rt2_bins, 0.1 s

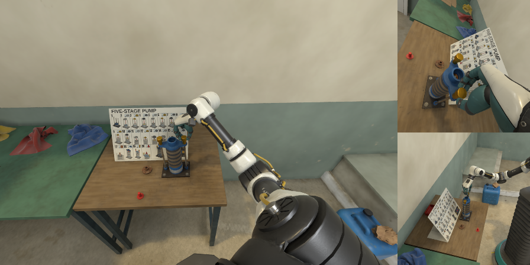R 520 -384 243, 0 1 -100, 91 42 0, 20, tips 13 28 124, 24 63 125, 6 63 124, -9 40 59, -21 40 53. Base. Head -42 41. Camera 55 -63 756, 57 -50 -65, -67 -75 0

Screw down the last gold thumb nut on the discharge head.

0 128 128 128 128 129 88 242 128 130 127 128 128 128 128 128 128 128 128 128 128 129 127 128 128 128 128 128
